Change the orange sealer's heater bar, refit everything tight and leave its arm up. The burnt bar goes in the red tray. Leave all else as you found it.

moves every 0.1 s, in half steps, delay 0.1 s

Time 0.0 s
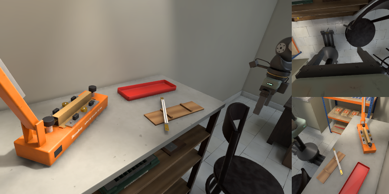C527 R622576401500600500572500570110e640490317

hold
B503500500
B512500500
B524500500
B535500500
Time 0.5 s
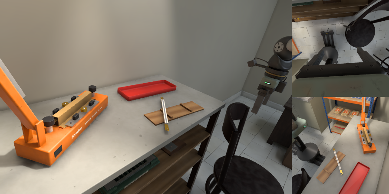C527 R620576403500600500572500570110e639490318

B544500500
B552500500
B558500500
B562500500
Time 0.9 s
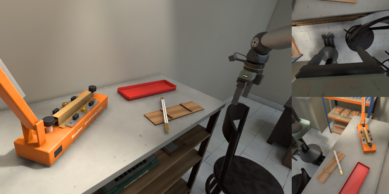C527 R608576416500600500572500570110e626490332

B564500500
B563500500
B560500500
B554500499
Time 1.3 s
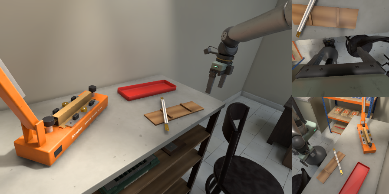C527 R586576439500600500572500570110e606490352

B548500499
B539500500
B529500500
B517500500
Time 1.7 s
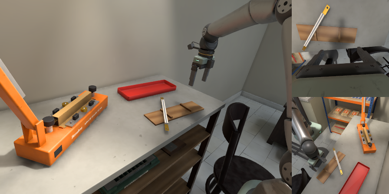C527 R573576452500600500572500570110e591490368

hold
hold
hold
hold
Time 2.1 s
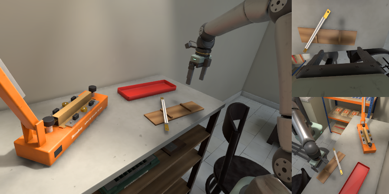C527 R570576455500600500572500570110e588490371

hold
hold
hold
R500502500e499494503
Re499486506
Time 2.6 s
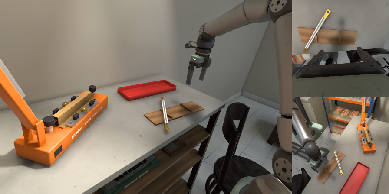C527 R570576455500600500572500570110e588490371

Re498480508
Re498476508
Re498472511
Re496470512
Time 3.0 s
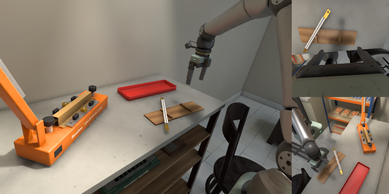C527 R570576455500600500572500570110e587486372

Re496472512
Re498474511
Re500476510
R500498500e498480508
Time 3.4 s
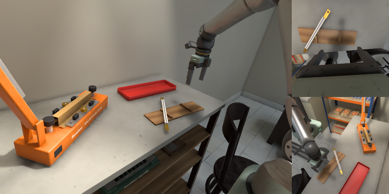C527 R570577455500600500572500570110e587479375

Re499486506
hold
hold
hold
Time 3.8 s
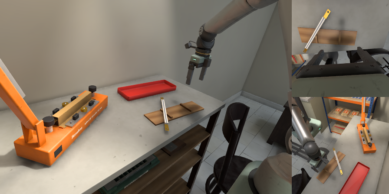C527 R570577455500600500572500570110e587476376

hold
hold
R483492492500512500500
R463486484500526500460
R435490476500536500460
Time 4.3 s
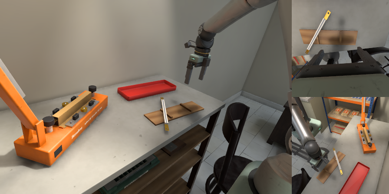C527 R567575454500600500576500565110e586476376

R417498470500542500460
R408504464500544500460
R404508461500544500460
R405508463500544500500
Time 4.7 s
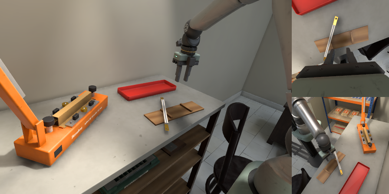C527 R549575447500600500593500537028e578475372

R405508463500544500500
R405508463500544500500
R406508465500544500500
R406508465500544500500
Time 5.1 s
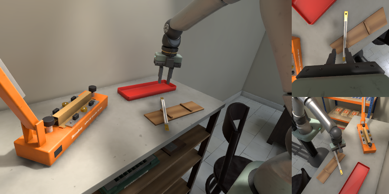C527 R527577439500600500600500504028e567476368

R405508463500546500500
R405508463500546500500
R406508462500544500500
R405508463501544502500
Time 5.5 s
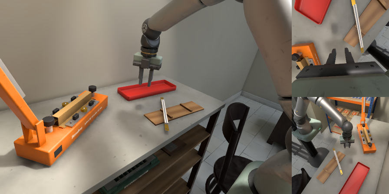C527 R506579431501600500595499470028e555480365

R406508465501544502500
R406508465500544500500
R406508465500544500500
R405510463501544502500
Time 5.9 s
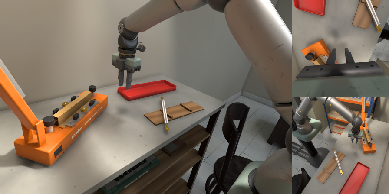C527 R485580423501600500580499440028e543486362

R405508463501544502500
R405508463500544500500
R406508465500544500500
R406508465501544502500
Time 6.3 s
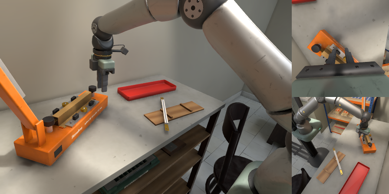C527 R463582415501600500555500416028e530497358

R408510464501546502500
R409514465498546501500
R415516471500542500500
R438518479501532502500
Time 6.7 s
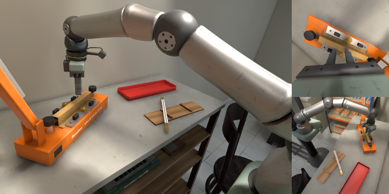C527 R445584408501600500527500404028e518513357

R459518486501522502500
R481508496499512503500
R494504502498504501500
R500498500500500500500
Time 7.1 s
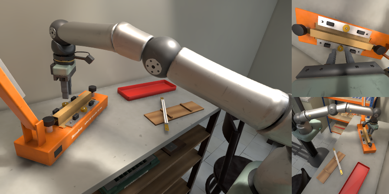C527 R435588405500600500509500400028e513528359

hold
hold
R501500502
hold
hold
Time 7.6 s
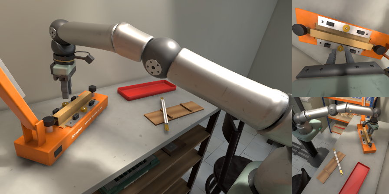C527 R435588405500600500509500400028e513529360

R493512500501500502500
R486528500502500503500
R488538501
R496538501
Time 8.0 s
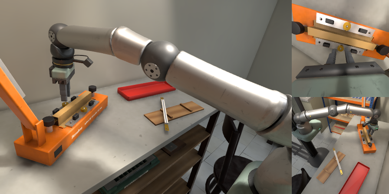C527 R434592405499600501509501400028e513531360

R500534500
R499528498
R499514498
hold
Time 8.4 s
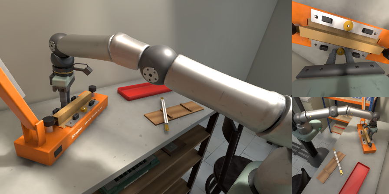C527 R433599405499600501509501400028e512533359

R500500500
R500500500500500500472
hold
hold
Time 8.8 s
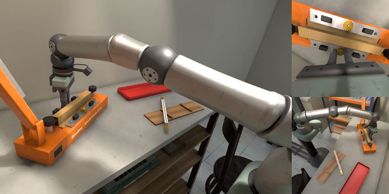C527 R433599405499600501509501400022e512533359

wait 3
R501500502500454500500
R501500502502406499500
R500500500502392499500
R500500500502390499500
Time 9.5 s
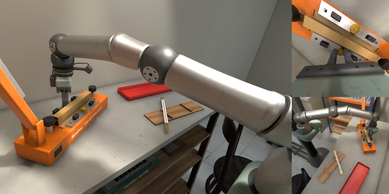C527 R433599405499600501533501406022e512533360

R500500500503390501500
R500500500503390501500
R500500500502390499500
R502500499502390499500
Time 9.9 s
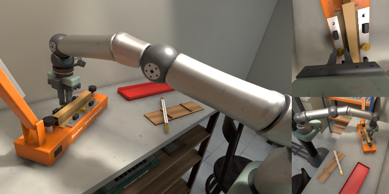C527 R433599405498600501596502472022e513533361

R502498499502390499500
R502498499502390499500
R503498501502390499500
R503498501502390499500
